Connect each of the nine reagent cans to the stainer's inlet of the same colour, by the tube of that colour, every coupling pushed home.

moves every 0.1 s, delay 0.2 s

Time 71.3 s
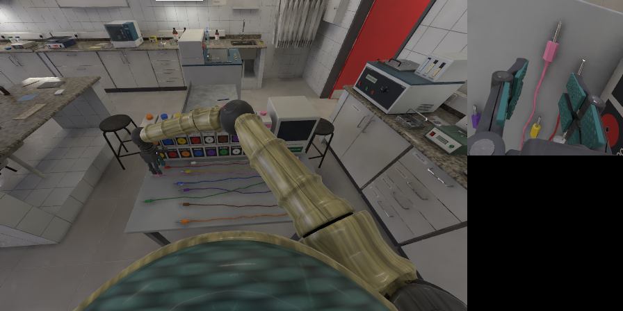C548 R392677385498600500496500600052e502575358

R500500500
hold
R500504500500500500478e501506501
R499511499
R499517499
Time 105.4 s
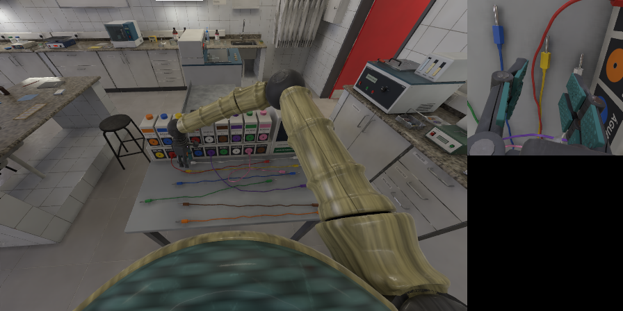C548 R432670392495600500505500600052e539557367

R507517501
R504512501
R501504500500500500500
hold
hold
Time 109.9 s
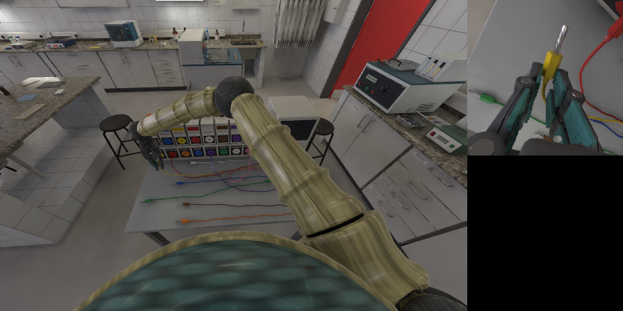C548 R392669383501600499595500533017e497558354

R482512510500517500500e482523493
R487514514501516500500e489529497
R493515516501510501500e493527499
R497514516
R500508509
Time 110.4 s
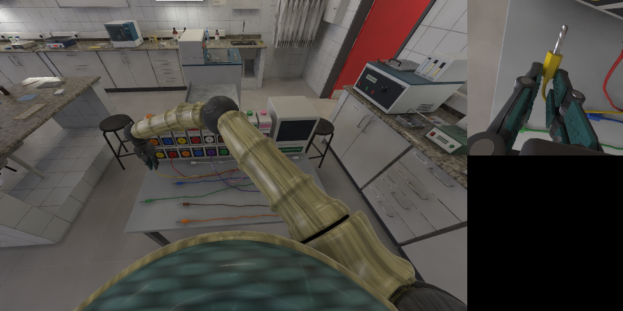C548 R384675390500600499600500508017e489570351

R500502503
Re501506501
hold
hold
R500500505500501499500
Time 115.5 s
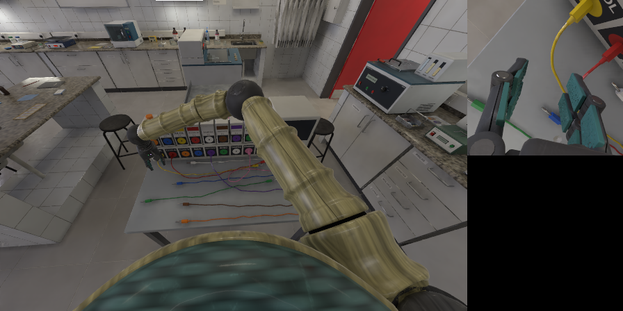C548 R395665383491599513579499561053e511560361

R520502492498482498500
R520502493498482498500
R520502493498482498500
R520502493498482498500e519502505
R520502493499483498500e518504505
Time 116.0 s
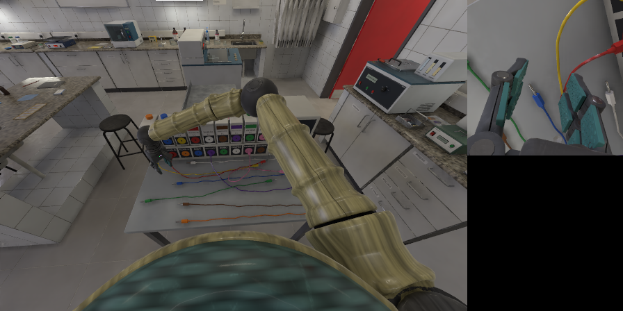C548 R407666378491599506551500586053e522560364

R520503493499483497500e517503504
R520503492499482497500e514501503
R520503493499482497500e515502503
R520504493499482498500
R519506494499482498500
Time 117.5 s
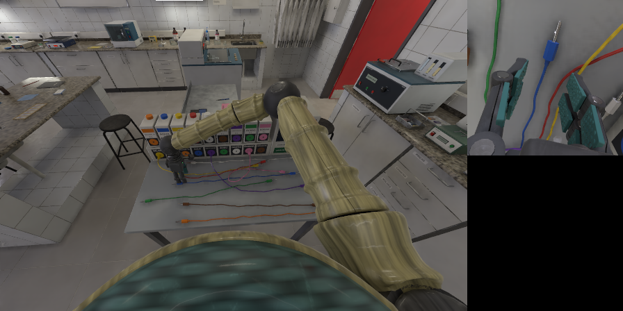C548 R429676371498600500489500599053e537564367

R497519499500499497500e490512499
R498517500e491514500
R500518499500500499500e493513500
R500518500e494509499
R500515499e497509500
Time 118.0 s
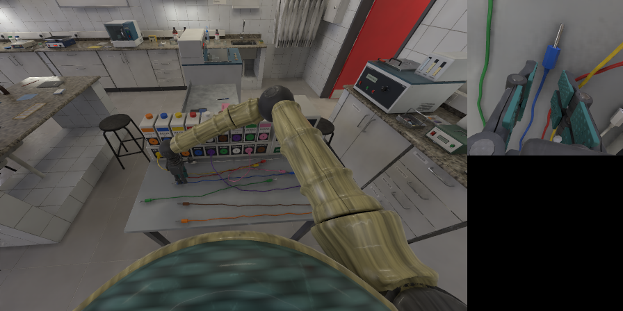C548 R428685371502600500488501599030e533571367

R500506500e498503500
Re498500500
hold
hold
R500500500500500500470
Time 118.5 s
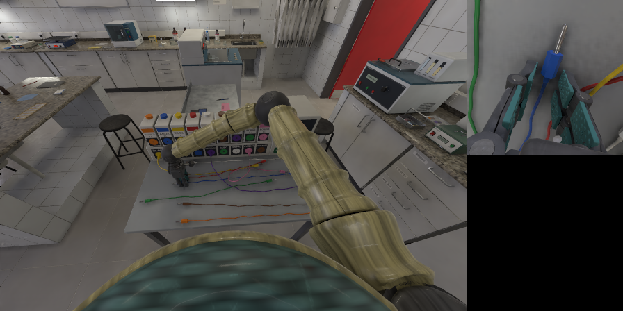C548 R428690370502600500488500599030e532572367

hold
hold
hold
hold
hold
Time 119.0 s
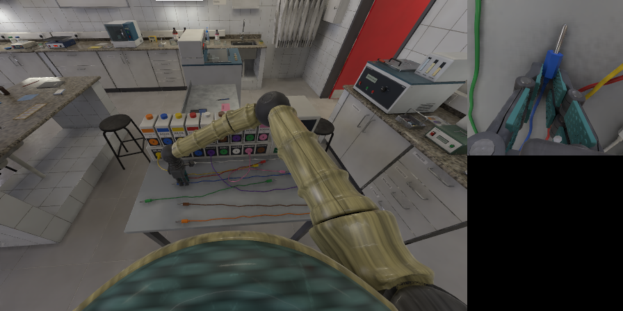C548 R428690371502600500488500599017e532572367

R500491500
R500482500500501500500e503489500
R500475500500506500500e504485500
R499473500500511500500e506485500
R499474500500514500500e504483499
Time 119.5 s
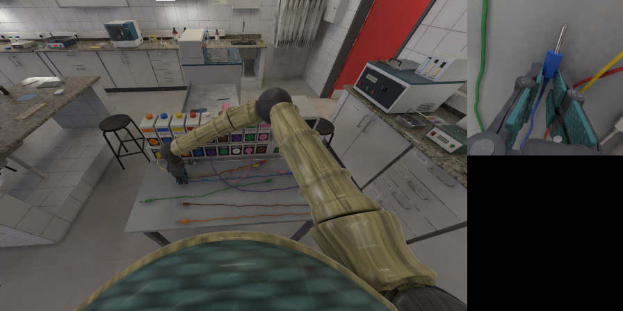C548 R428681371502600500495500600017e533568367

R500478499500517500500e503485499
R498479501500518500500e502486499
R496480503500518500500e500488499
R494481503500518500500
R492482504500518500500
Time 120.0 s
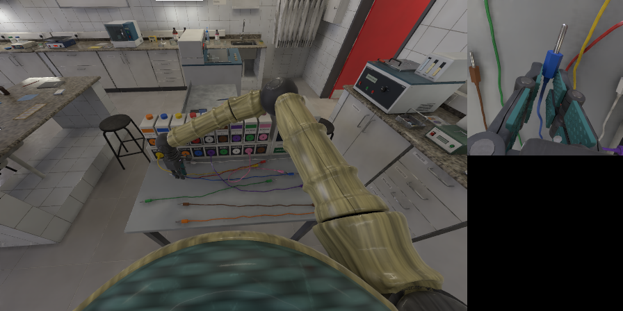C548 R427670371501600500527500596017e534560367

R491482505500517500500
R490482506500517500500e493491497
R489483506500518500500e493495498
R488485506500518500500
R488485507500518500500
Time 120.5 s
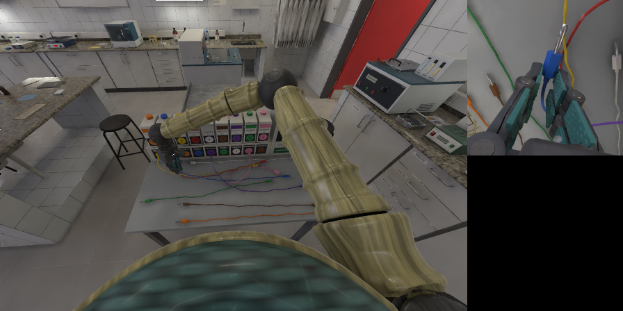C548 R421660374501600499558500582017e531554365

R487485507500517500500
R487484507500517500500e490492496
R487486507500518501500e491495497
R487487508500518501500e490496497
R487486509501518500500e488494496
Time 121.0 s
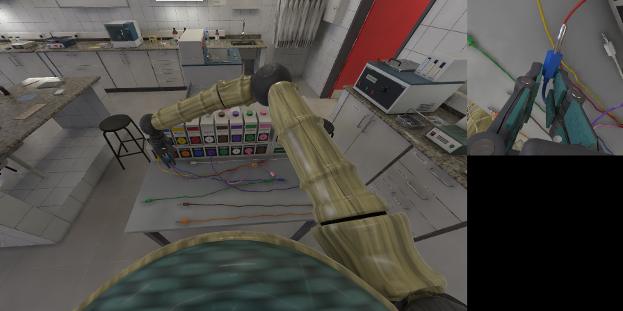C548 R414652378501600498582500557017e525550363

R487488510501517500500
R487489511500517500500
R488492514500518500500
R488496516501518500500e487501496
R490500517501518501500e489505498
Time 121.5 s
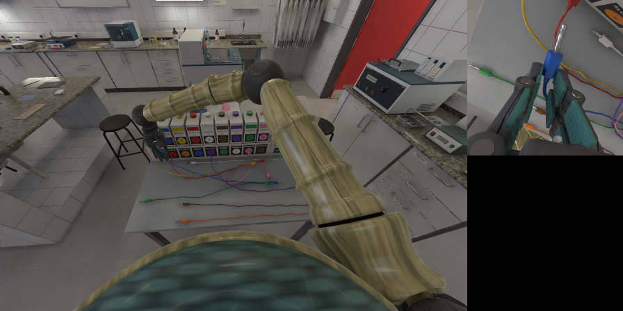C548 R407646385501600499596500526017e518547361

R493505517500516501500e490508499
R496509518500510500500e491512500
R498511517
R499507510
hold
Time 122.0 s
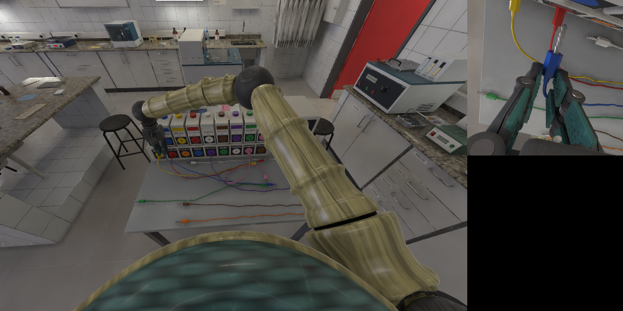C548 R404650394500600499600500507017e513553360

R500499500
hold
hold
R500500504
R500500509500501500500
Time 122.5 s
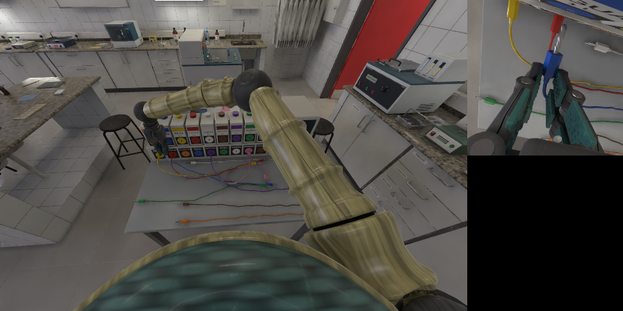C548 R404651395500600499600500508017e512553360

R499500511
R499500512
R499500512502500500500
R499500509503500501500
R500500506508500501500
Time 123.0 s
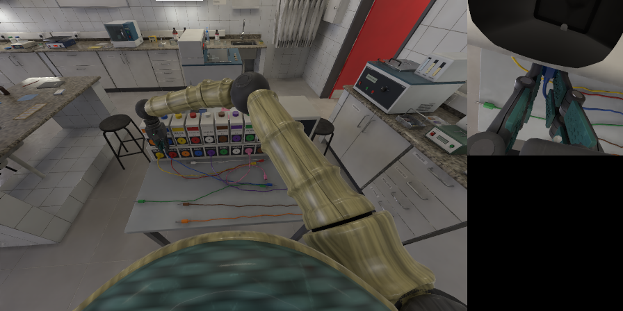C548 R404651400500600500600500507017e510555360

R500501505513500501500e503485498
R500500504515500501500
R500499505514499501500
R500497511509499501500
R499496515
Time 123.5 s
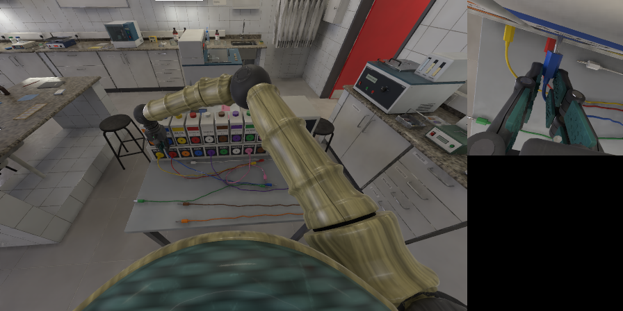C548 R404652401499598517600500507017e510548358

R499496520
R499496526
R499498525
hold
hold
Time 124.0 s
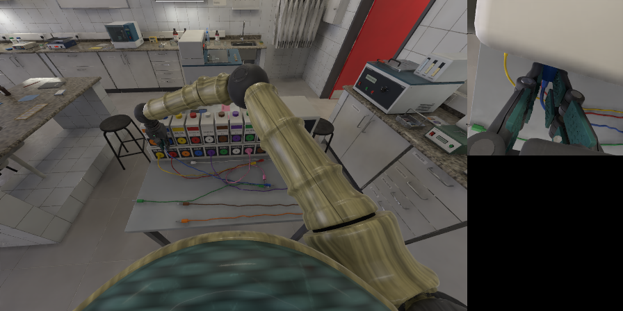C548 R403651406499598518600499507015e509549359

hold
hold
R500500507
R501500502e503497501
R501499501
R501499500502501500517
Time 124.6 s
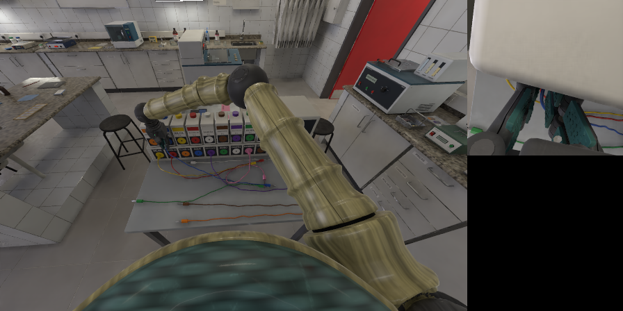C548 R403651406499598520600500508015e510549358

hold
hold
R500500499
R500499498
R500489493
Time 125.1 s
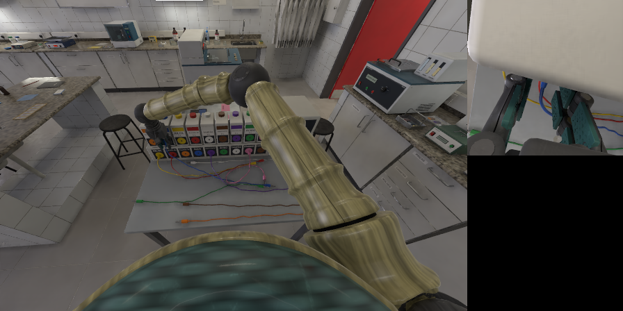C548 R403651406499598521600500507032e510548358

R501478487500499500500
R502473477499495500500e512478498
R503476467499491500520e515479499
R506486464498487500500e518482500
R509496463497483499500e519488502
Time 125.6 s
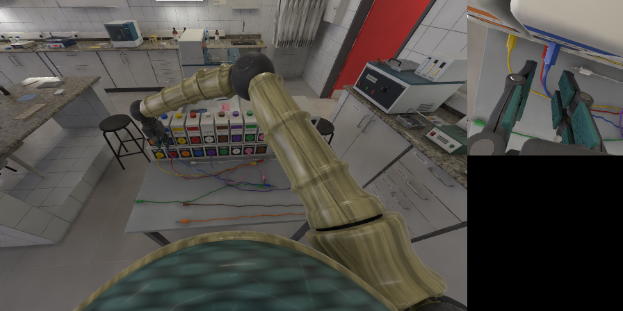C548 R404642398497598521599500512032e514539357

R512503464497482499500e520494504
R515508465498482499500e521497505
R517511467498483499500e520500505
R517512468497483499500e519502505
R518513468497482499500e518503505
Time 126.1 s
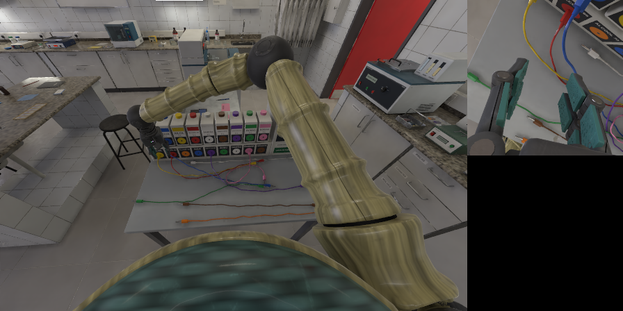C548 R411642379493598516591500542052e525535359

R518514468497482499500e516502504
R518514468498482498500e514505504
R518514469498483498500e513506504
R518514469498483498500e512505504
R518514469498483498500e509504503
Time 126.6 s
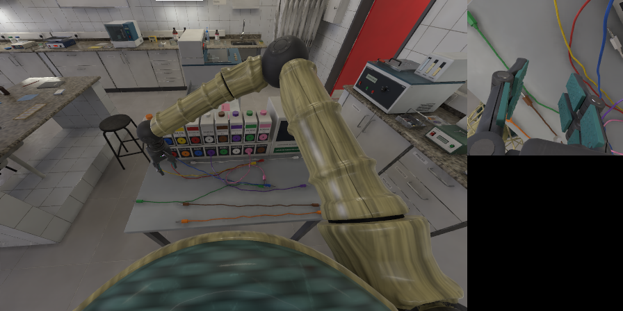C548 R422650360491599509569500572052e533536361

R518514468498482498500e509505503
R518514469499482498500e508505503
R519514469499483498500e505504502
R518514469499483498500e504504502
R518513468498482497500e503505502
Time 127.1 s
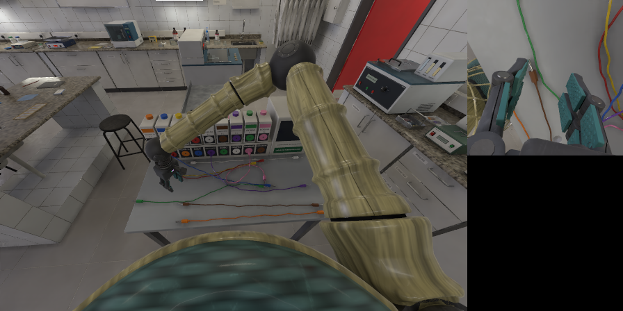C548 R431657344492600505544500590052e537538362

R518513469499482497500e500505501
R518515469499483498500e498505501
R517517470499483498500e496505501
R517519471500483497500e492508501
R515522474500484498500
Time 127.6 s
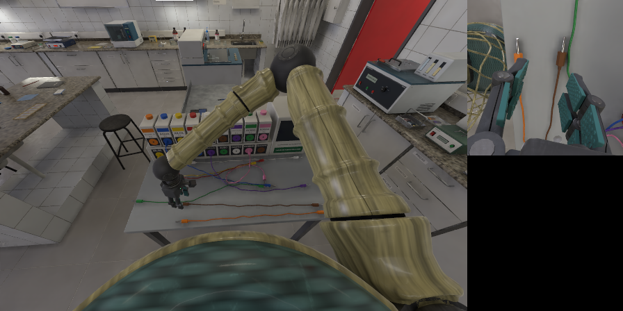C548 R441665327495600501512500599052e537540363

R510522483499490499500
R505520492
R501512497
hold
hold
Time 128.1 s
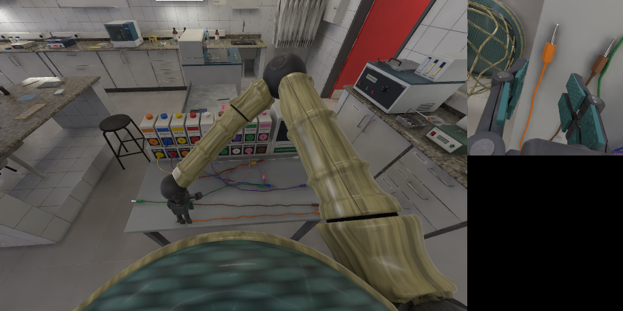C548 R447676317497600499493501600052e533546364

hold
R501508500501499500478
R501516500e495512502
R500519500e496516503
R501519500e495515502
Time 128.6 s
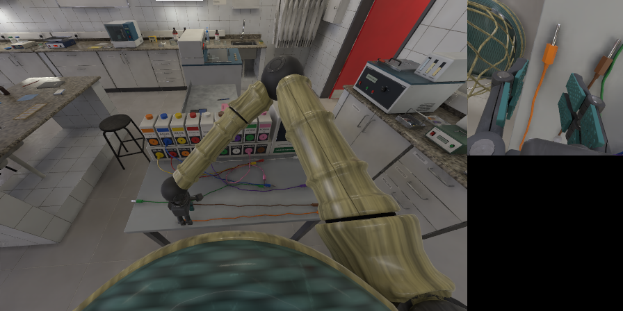C548 R447680317497600500492500600031e532548364

R501519500e493514501
R499517500e494513501
R499513500e494511500
R500508500e497506500
Re499503500
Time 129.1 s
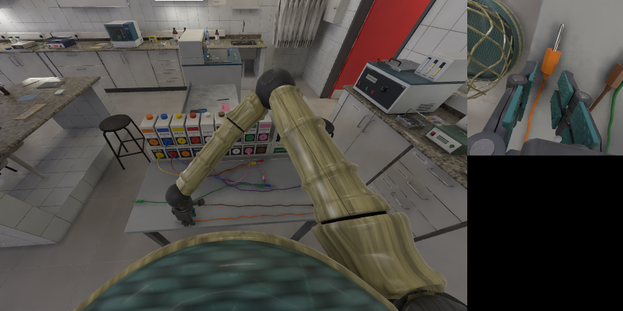C548 R447690317497600500492500600030e529556365

hold
hold
R500500500500500499470
hold
hold
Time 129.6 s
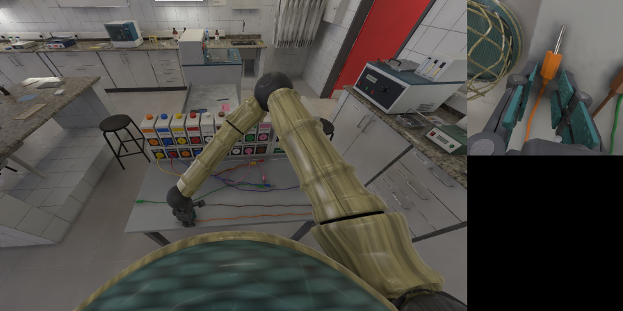C548 R447690317498600500492500600030e529556365

hold
hold
hold
R500491499
R500481499
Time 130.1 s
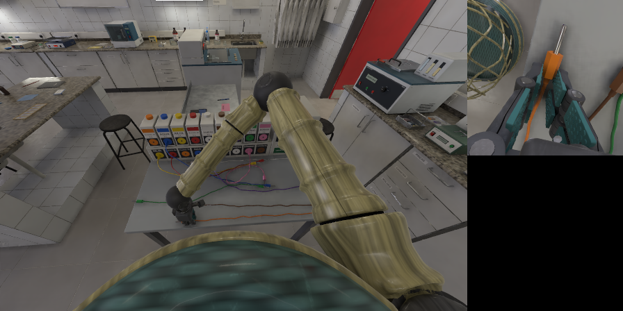C548 R447690317498600500492500600016e528556365

R500469500500505500500e511480498
R499460501500511500500e516476498
R497459507500515500500e516474497
R495463514500516500500e515477497
R492470524500517500500e514483497
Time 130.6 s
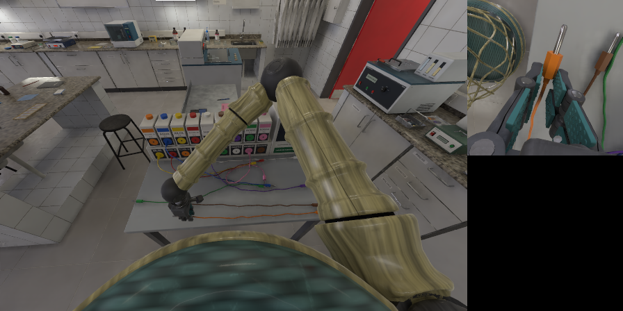C548 R446673319498600501507499600016e534544364

R489476532500518500500e512487498
R488481536499518500500e510493499
R488484537500517500500e508495500
R487486538500517500500e505497500
R487486538501517501500e502496499
